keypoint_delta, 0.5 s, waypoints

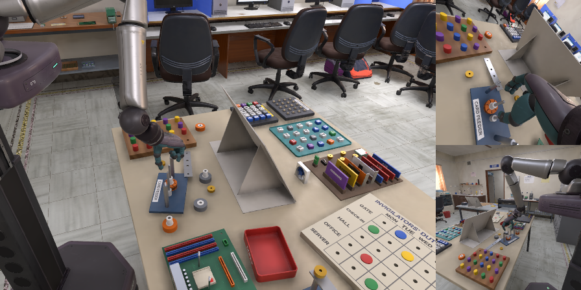R -137 623 790, 0 100 0, 67 0 74, 50, tips 15 14 124, 24 79 125, 6 80 125, -10 40 66, -22 39 59. Camera 749, 2 57 82, 100 -4 0

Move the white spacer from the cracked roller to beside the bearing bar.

R500540500510500511490500490t500507500i499491500m500491500r500500500l500500500
